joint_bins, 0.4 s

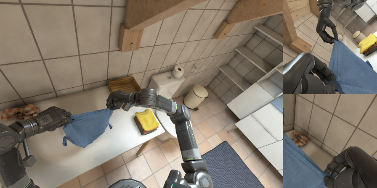R joints 102 23 -56 95 71 -87 58, 513 6 387, 4 33 -94, 96 26 13, 0, tips 16 43 122, 21 56 125, 4 55 124, -12 52 122, -27 54 110. L joints 79 34 -13 86 93 -101 -35, 514 212 388, 28 -31 -91, -17 91 -37, 0, tips 15 -41 123, 20 -56 125, 4 -54 125, -12 -50 122, -27 -52 110. Torso joints 248. Base. Camera 179 183 994, 45 -47 -76, -48 -84 23

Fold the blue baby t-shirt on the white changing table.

128 128 128 128 128 128 128 1 128 128 128 128 128 128 128 128 128 128 128 128 128 128 128 128 128 128 128 128 128 128 0 128 128 128 128 128 128 128 128 128 128 128 128 128 128 128 128 128 128 128
